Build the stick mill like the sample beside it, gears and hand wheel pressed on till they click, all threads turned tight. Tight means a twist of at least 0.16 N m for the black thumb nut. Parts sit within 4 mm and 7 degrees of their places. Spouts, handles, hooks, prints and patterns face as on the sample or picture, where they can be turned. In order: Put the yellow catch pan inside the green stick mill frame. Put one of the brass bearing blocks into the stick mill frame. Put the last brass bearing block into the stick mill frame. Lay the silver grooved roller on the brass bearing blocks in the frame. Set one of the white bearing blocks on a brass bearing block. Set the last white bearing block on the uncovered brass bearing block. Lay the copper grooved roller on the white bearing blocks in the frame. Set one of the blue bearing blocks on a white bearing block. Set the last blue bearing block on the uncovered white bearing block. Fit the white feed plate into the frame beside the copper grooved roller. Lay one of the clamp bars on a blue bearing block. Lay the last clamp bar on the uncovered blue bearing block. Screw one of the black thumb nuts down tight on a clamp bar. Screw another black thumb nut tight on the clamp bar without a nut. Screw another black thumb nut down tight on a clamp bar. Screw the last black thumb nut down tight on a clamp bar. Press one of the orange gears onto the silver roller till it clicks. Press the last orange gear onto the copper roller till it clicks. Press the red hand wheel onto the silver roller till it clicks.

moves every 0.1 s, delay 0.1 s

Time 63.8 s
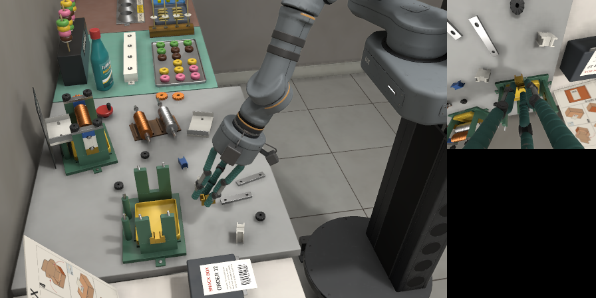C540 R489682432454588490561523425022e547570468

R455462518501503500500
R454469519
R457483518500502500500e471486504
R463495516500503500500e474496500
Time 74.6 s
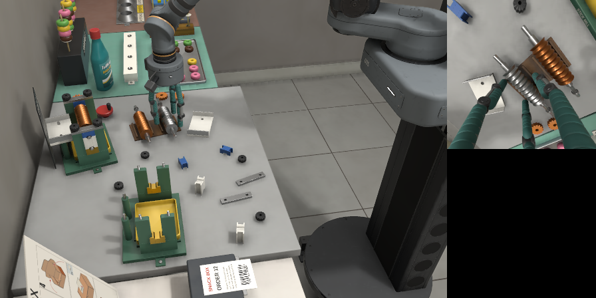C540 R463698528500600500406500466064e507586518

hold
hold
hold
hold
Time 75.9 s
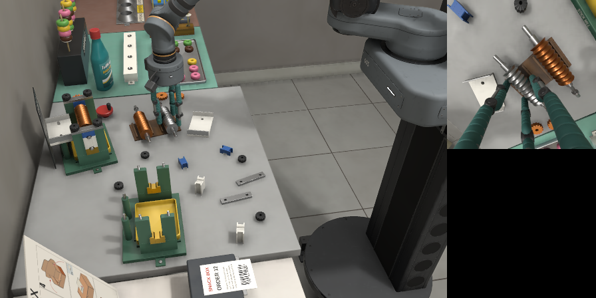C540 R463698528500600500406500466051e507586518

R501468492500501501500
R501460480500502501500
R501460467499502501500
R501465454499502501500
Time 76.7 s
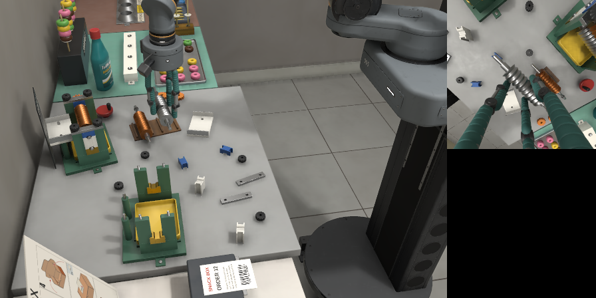C540 R463672502495600499404495471051e512560501

R502477441499504502500
R503483440499504502500
R503488437499503503500
R503494436499503503500
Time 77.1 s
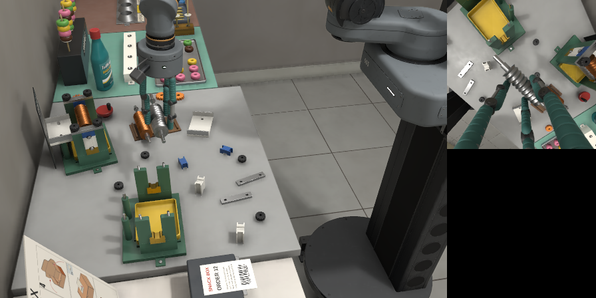C540 R464663476492600498403492477051e516552484

R502497436499503502500
R502498437499503503500
R503499439499503503500e505507463
R503502447499502503500
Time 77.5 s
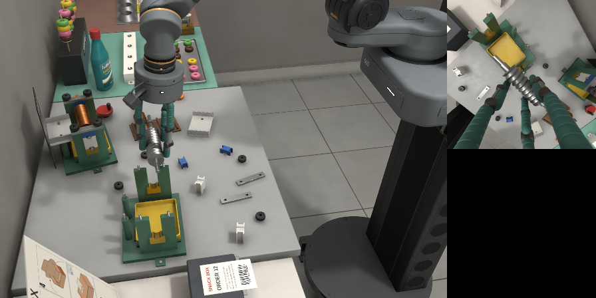C540 R464661448488599498402488482051e518553466

R502506458499502502500
R500513473
R500518486499501501500
R500521496
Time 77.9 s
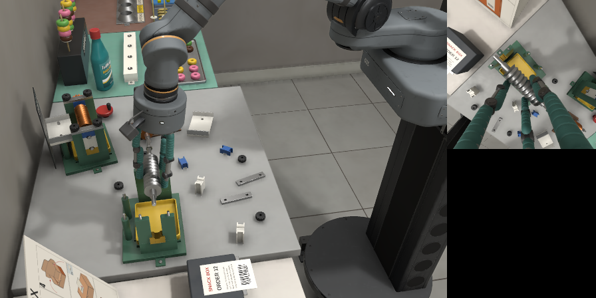C540 R465665429486599498402486485051e519558453

R501522500
R500523501
R500523500
R500521500
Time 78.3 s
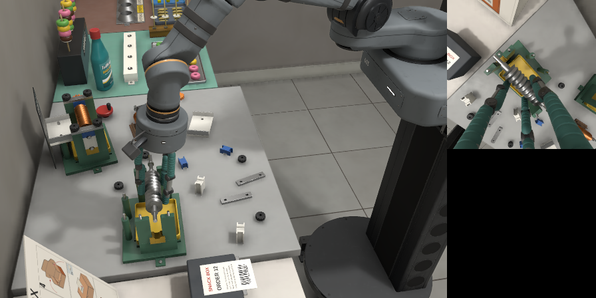C540 R465676427485599497402485485051e516564451

R500517500
R500511500
R500505500
R500501501
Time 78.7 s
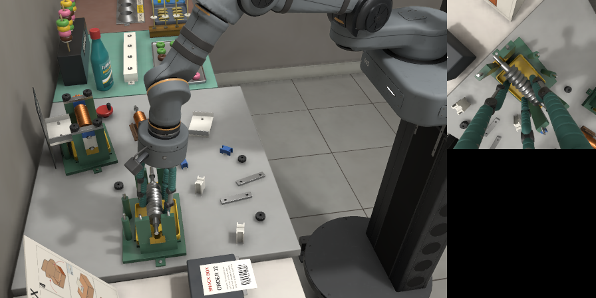C540 R465684427485599497402485485051e514570450

hold
hold
R501498500
hold
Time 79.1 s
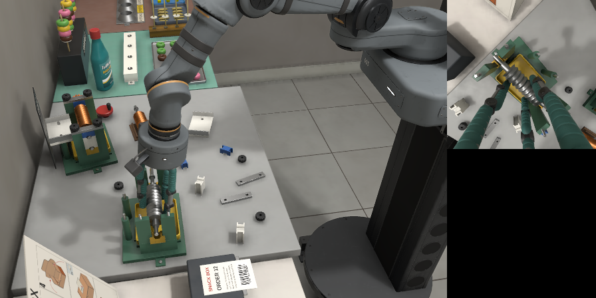C540 R465685427485599497402485485051e514571450

hold
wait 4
R500499501499499501500
R501501501
R501503501
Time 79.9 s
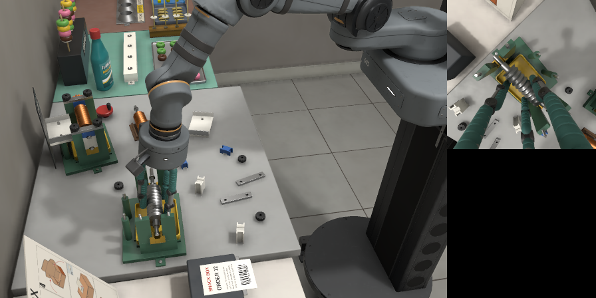C540 R465685428485599496402484485051e514570450

R501504500
R500503499
R500502500500500500500
R500501500
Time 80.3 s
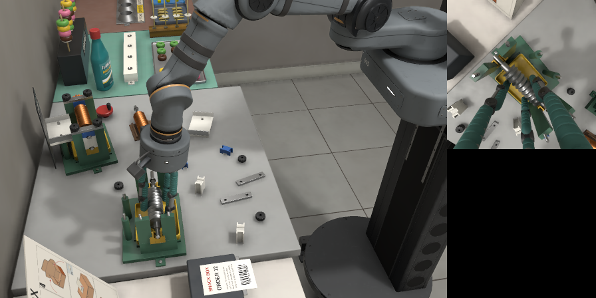C540 R465687427485599496402484485051e513572450

R500500500
hold
hold
R501501500499500500514
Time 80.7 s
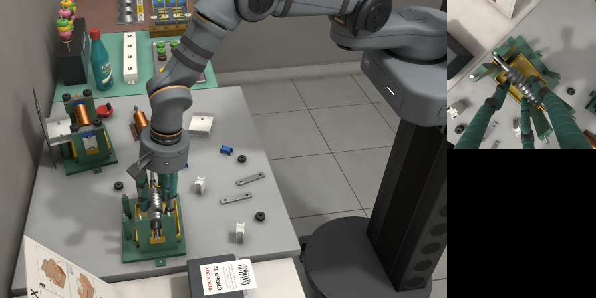C540 R465688428485599497402484484051e513573450

hold
hold
hold
hold
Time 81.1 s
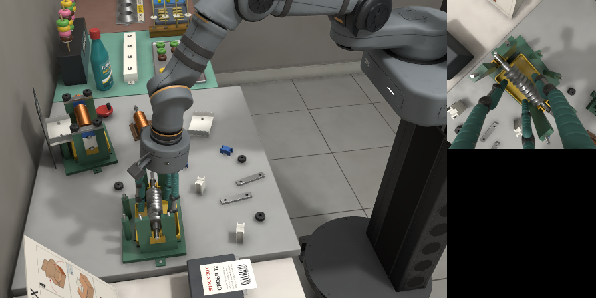C540 R465688427485599496402484485066e513572450

hold
hold
hold
hold
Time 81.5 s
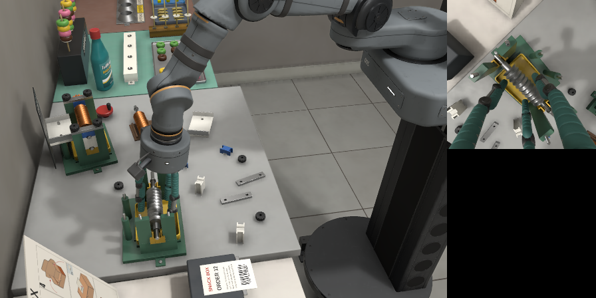C540 R465688427485599496402484485066e513572450

hold
hold
hold
hold
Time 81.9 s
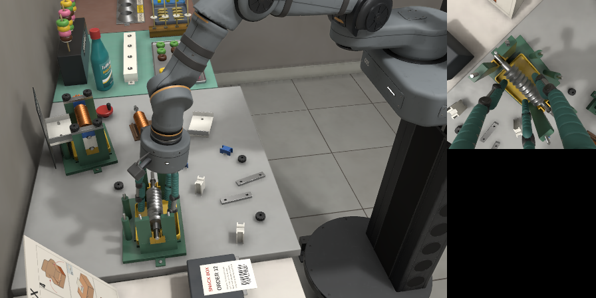C540 R465688428485599496402484485066e513572450

hold
hold
R500495500
R500487501501500499500
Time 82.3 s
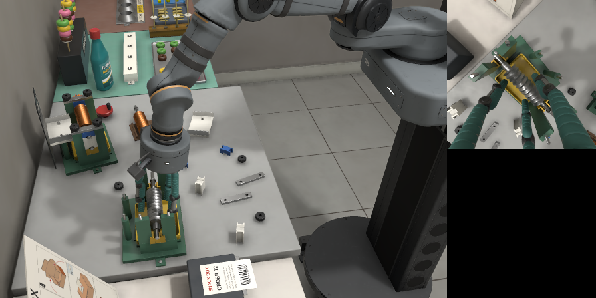C540 R465688428485599496402484485066e513573450

R502475503502500498500
R505464506504499498474
R511460516508499495500
R518462525512499493500
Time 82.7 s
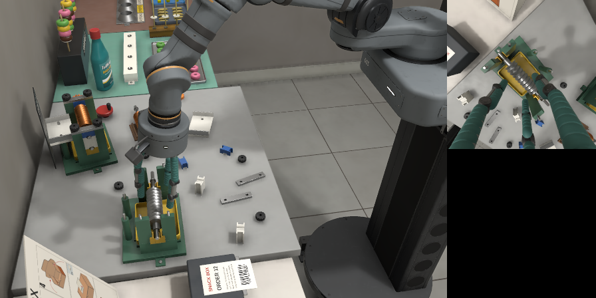C540 R466678429487599499402487484065e515565451

R524473535515498491500
R530488542517497490500
R531507544518497490500
R528523541518498490500
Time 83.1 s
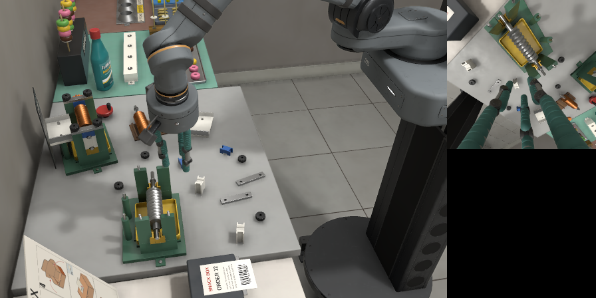C540 R478666445500598521402504479039e519557452

R522534532516498491500
R516537523514498493500
R510529514510499495500
R506518507506499497500
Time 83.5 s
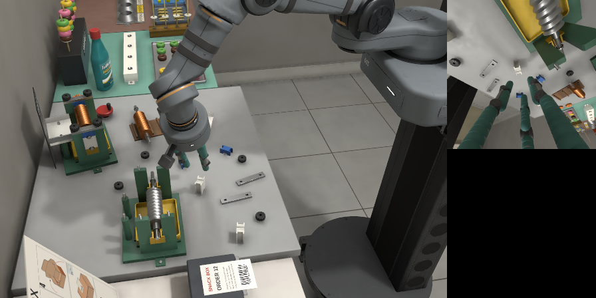C540 R487680457511590542405521479039e515568447

R503508504503500499500
R501502501501500500500
hold
hold
hold
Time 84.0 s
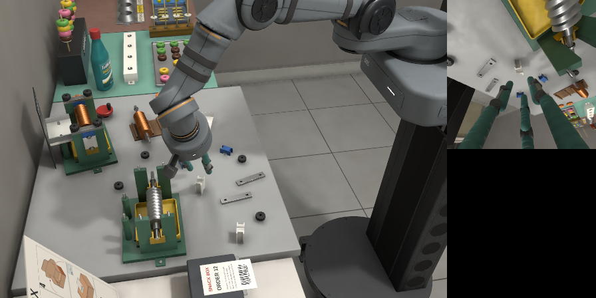C540 R488683459512588545405523480039e514574445

R500504500
R500509500
R500516500
R500520500
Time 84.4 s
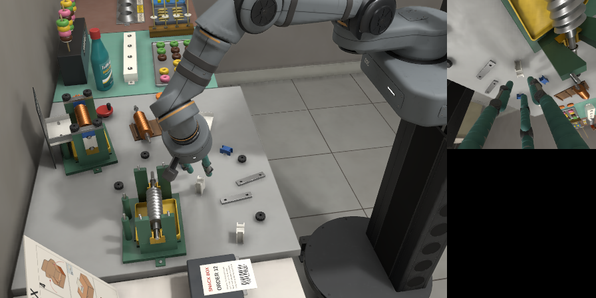C540 R488685459512588545405523480039e513576445

R500521500
R499519500
R499512500
R500506500
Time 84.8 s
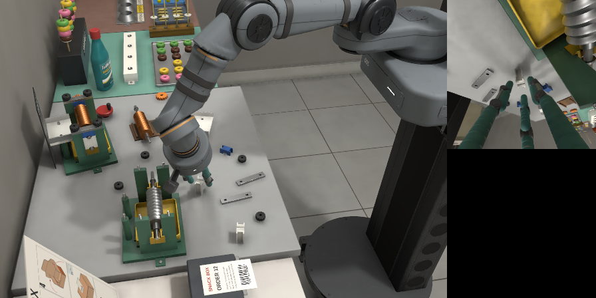C540 R488694459512588546405524480039e512583444

R500502499500500501500
hold
R500500500
R500500500500500500481
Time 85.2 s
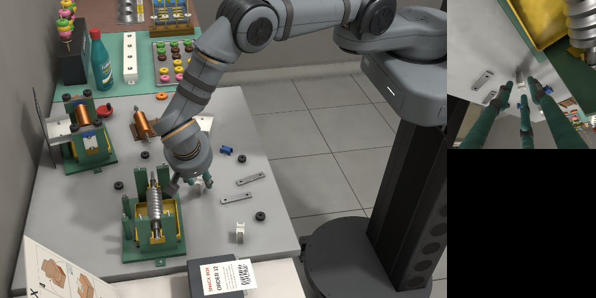C540 R488695459511588546405523480039e512585443

hold
hold
hold
hold
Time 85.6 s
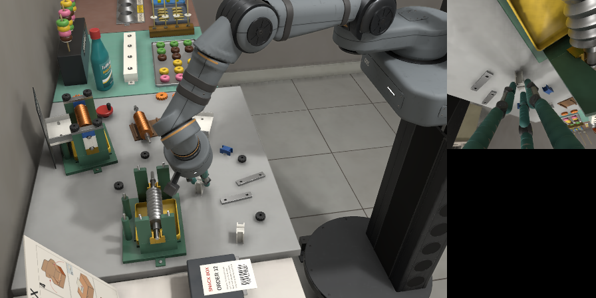C540 R488695459512588546405523480022e512585443

R500500501500500500497
hold
hold
hold
R500496500
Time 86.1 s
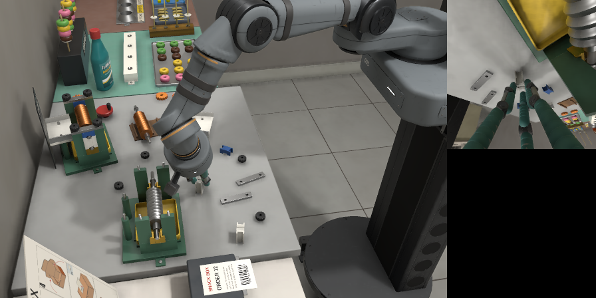C540 R488695459512588546405523480021e512585444

R499491499
R499482499500497500500
R498474499500492500500
R494468498500484500500
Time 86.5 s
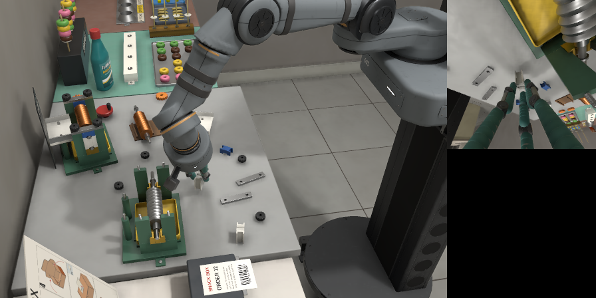C540 R487691459511588546405523478021e513581444

R491466498500476499500
R488467496500468500500
R486470495501463500500
R486472494501461500500
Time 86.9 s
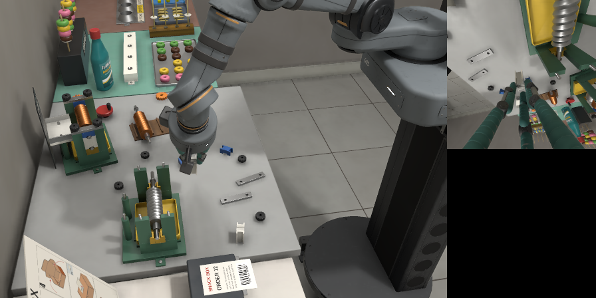C540 R483677457494589546419522446021e519565444

R485472494500461500500
R484472494500461499500
R483474493501461499500
R481480491501461500500
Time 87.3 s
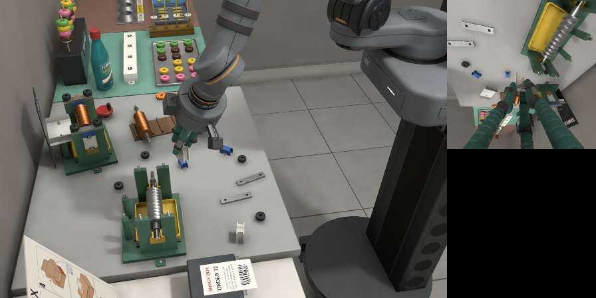C540 R477665455469589535463522410021e527550449

R478486489500462500500
R474493488500462499500
R473498487500463500500
R476503488499468500500
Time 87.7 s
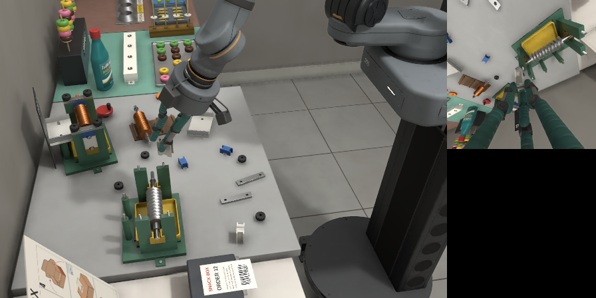C540 R467658450455589512521523405021e529544460

R481508490499475500500
R487512494500485500500
R493513497500493500500
R497510499
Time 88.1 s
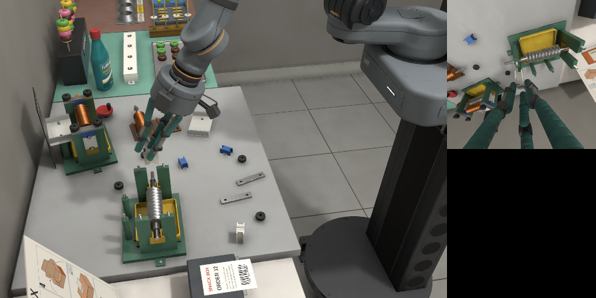C540 R459662446454589494556523420021e524548466

R499506500
R499503500499500500500
hold
hold
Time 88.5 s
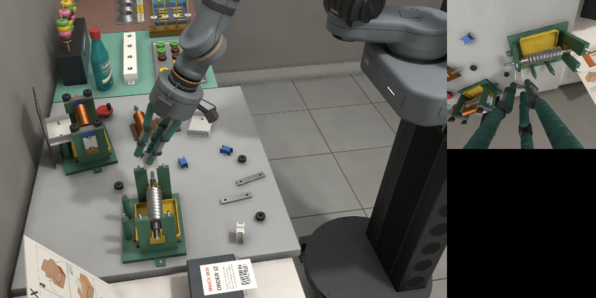C540 R458664446454589493557523421021e523551467

hold
hold
R500500500500499501500
R500501500
R501501500500498500500
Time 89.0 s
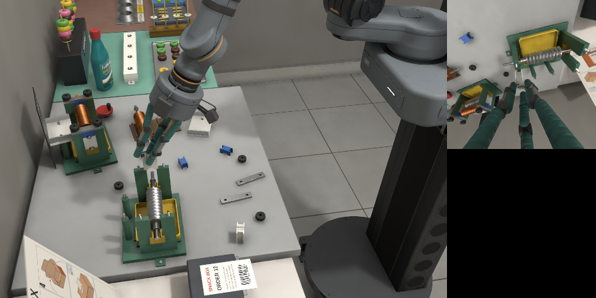C540 R458665446454588492557523422021e523551468

R501502500500498500500
R500504500
R500506500
R500506500
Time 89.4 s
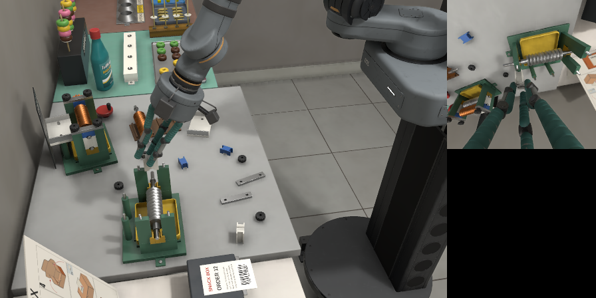C540 R459666446454588491559523422021e523552469

R500506499
R500507500
R500507500
R500506500
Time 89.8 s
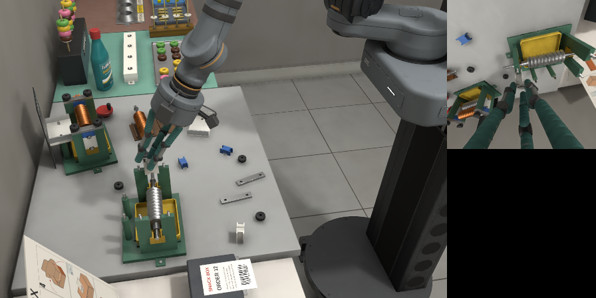C540 R458669446454588491559523423021e522555469

R500506500
R500505500
R500503500
hold
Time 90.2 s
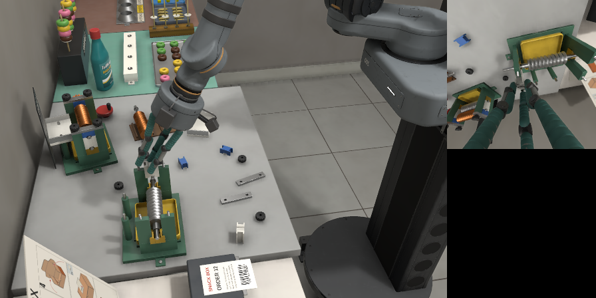C540 R458671446454588491559523422021e522557469

hold
hold
R501501499504494501500
R502501499507489502500
R502501499508486502500
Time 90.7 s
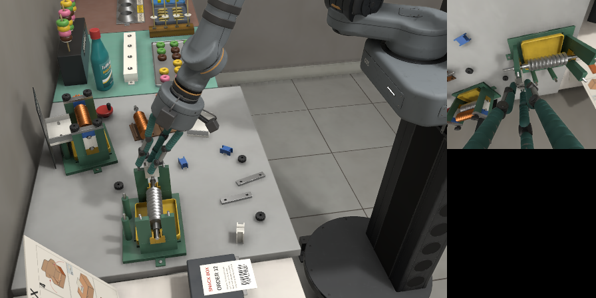C540 R459671446454588492561525425022e522558469

R502501499509484501500
R502501499509483501500
R503501498509482501500
R504501499510481502500
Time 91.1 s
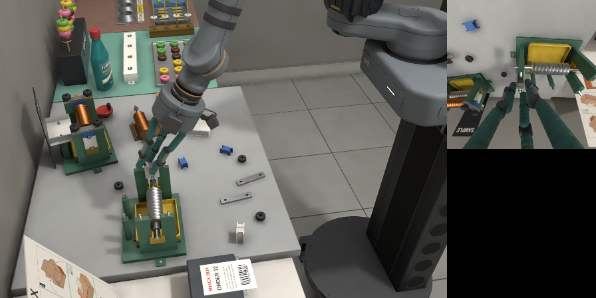C540 R459672445453588493574534442023e522557468

R504502499510482501500
R503503499507486500500
R503504500504491500497
R503507500
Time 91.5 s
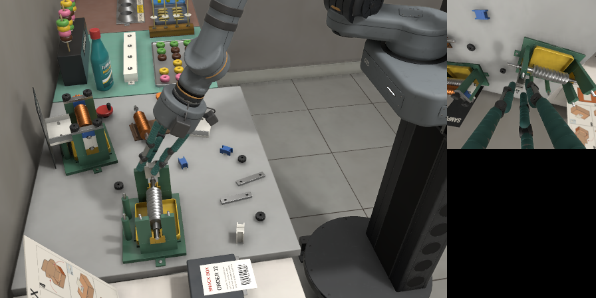C540 R459672444453588493581541458026e522557467

R503511501502495499500
R502515501502497498500
R502519501501498498500
hold
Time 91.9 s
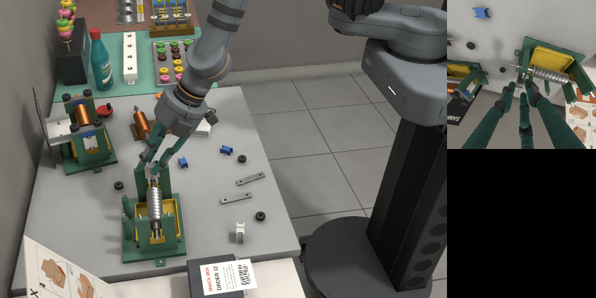C540 R459672444452587492582542460027e522558467

hold
hold
R502512500
R501516500
